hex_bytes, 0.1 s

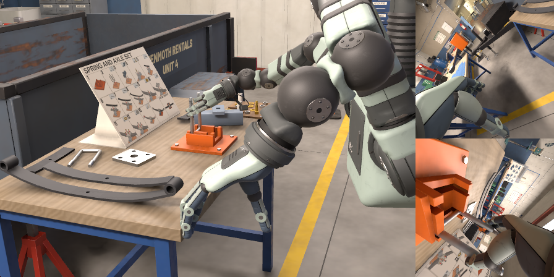R -61 467 1590, -83 44 34, -39 -2 -92, 62, tips 12 2 104, 20 81 105, 5 72 105, -8 36 47. L 16 330 582, 0 100 0, 100 0 -10, 81, tips 13 10 103, 18 -89 104, 3 -89 105, -11 -90 102. Base. Camera 1388, -1 34 94, 100 3 0

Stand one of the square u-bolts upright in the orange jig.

7FB802800800800800699800800800800800800800800800800800800800800800800800800000800800800800800800800800800800800800800800800
